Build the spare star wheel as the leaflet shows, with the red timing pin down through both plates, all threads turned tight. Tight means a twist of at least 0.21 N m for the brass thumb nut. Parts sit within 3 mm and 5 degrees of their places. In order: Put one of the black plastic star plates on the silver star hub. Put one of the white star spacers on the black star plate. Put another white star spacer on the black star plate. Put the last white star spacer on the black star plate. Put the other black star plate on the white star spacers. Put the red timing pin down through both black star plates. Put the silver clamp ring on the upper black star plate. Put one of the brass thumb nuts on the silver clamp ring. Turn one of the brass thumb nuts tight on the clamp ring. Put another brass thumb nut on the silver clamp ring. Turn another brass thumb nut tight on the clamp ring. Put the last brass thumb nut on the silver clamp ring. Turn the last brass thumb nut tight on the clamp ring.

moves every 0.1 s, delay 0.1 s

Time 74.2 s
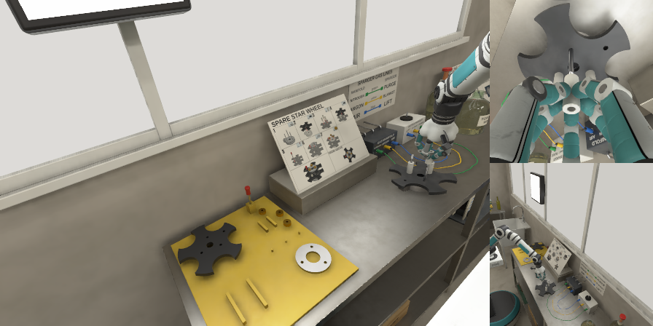C529 R654626448509597523473480594015t500485646i514495646m509512647r491512646l486495647e619513351

hold
R499507499
R499515499t501512493m491485490l515508491
R500521499
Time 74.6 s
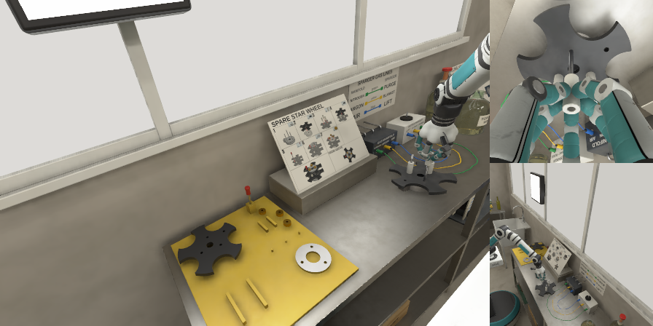C529 R654629448509597523473480594015t500485646i514495646m509512647r491512646l486495647e619514352

R500522499
R500523498
R499522498
R500519499
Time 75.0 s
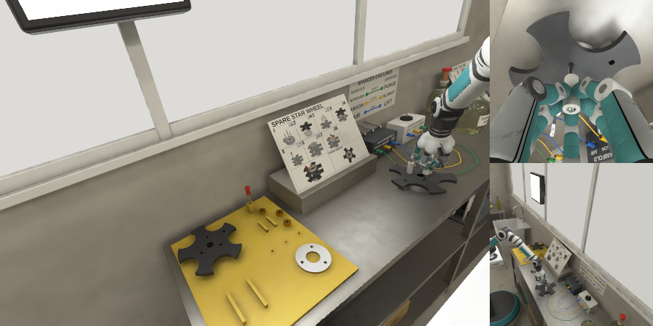C529 R654640448509597523473480594015t500485646i514495646m509512647r491513646l486495647e621518357

R500515499
R500510499
R499507498
hold
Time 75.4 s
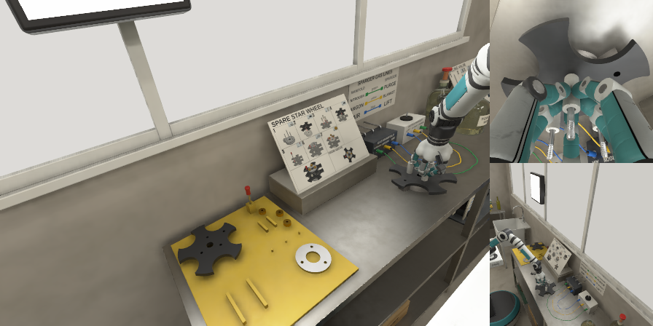C529 R654646448509597523473480594015t500485646i514495646m509512647r491513646l486495647e621521359

hold
hold
R500499499t500506497i492502495m495492495r503495497l508503495
R500500499t500501500i499500500m500499500r500499500l501500500
Rt500499500i501500500m500501500r500501500l499500500
